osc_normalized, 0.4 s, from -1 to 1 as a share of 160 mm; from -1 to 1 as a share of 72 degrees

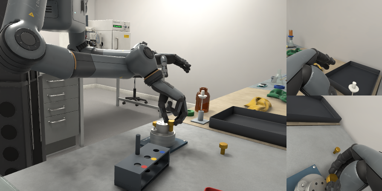R 468 -213 96, 1 1 -100, 96 -27 1, 15, tips 16 31 123, 25 62 124, 6 63 125, -14 43 56. L 541 152 216, 43 -64 -64, -90 -29 -33, 96, tips 17 13 122, 29 -106 123, 6 -107 125, -18 -107 121. Base. Camera 341 -972 337, 4 98 -21, 100 -3 4

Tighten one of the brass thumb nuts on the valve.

[0.008, -0.004, 0.001, 0.000, -0.003, -0.668, 0.98, -0.002, -0.039, 0.025, 0.000, 0.024, 0.008, 0.000, 0.018, 0.007, 0.000, 0.000, 0.000, 0.000, 0.000, 0.000, 0.000, 0.000, 0.000, -1.00, 0.000, 0.000, 0.000, 0.000, 0.000, 0.000, 0.000, 0.000, 0.000, 0.000, 0.000, 0.000, 0.000, 0.000, 0.000]
